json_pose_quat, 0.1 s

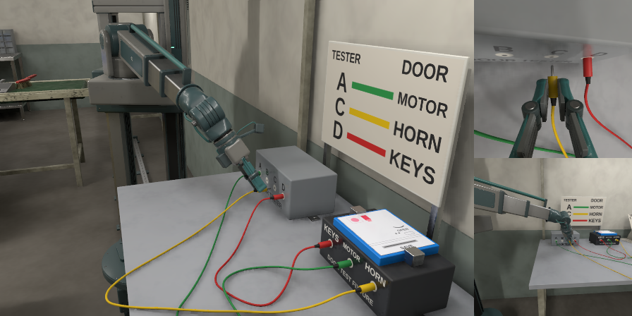R 591 481 62, 13 58 -80, 87 32 37, 11. Base. Camera 1537 462 487, -94 -4 -35, -4 100 0
{"arm": {"position": [0.591, 0.481, 0.062], "rotation": [0.106, -0.502, -0.806, -0.296], "gripper": 0.011}, "base": [0.000, 0.000, 0.000]}

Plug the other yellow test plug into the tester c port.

{"arm": {"position": [0.589, 0.488, 0.062], "gripper": 0.000}, "base": [0.000, 0.000, 0.001]}
